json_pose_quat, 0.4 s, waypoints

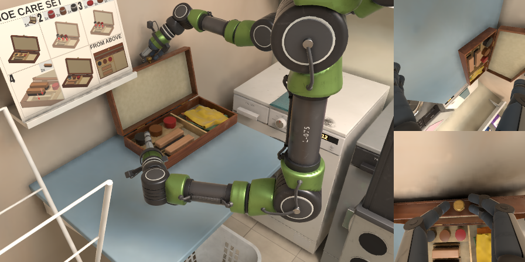R 878 -115 1172, 61 -1 -79, -2 -100 0, 34, tips 0 -26 145, 12 25 146, -12 25 146. L 505 213 1031, 45 -54 -71, 69 -29 66, 126, tips 0 103 127, 12 -101 129, -12 -100 130. Base. Camera -179 808 1815, 53 -61 -59, -75 -66 -1
{"right": {"position": [0.878, -0.115, 1.172], "rotation": [0.004, 0.946, -0.008, 0.323], "gripper": 0.034, "thumb": [0.000, -0.026, 0.145], "index": [0.012, 0.025, 0.146], "middle": [-0.012, 0.025, 0.146]}, "left": {"position": [0.505, 0.213, 1.031], "rotation": [0.376, 0.800, 0.462, 0.066], "gripper": 0.126, "thumb": [0.000, 0.103, 0.127], "index": [0.012, -0.101, 0.129], "middle": [-0.012, -0.100, 0.130]}, "base": [0.000, 0.000, 0.000]}

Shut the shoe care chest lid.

{"right": {"position": [0.876, -0.115, 1.171], "thumb": [0.000, -0.027, 0.145], "middle": [-0.012, 0.025, 0.147]}, "left": {"thumb": [0.000, 0.103, 0.126], "index": [0.012, -0.102, 0.128], "middle": [-0.012, -0.103, 0.128]}}
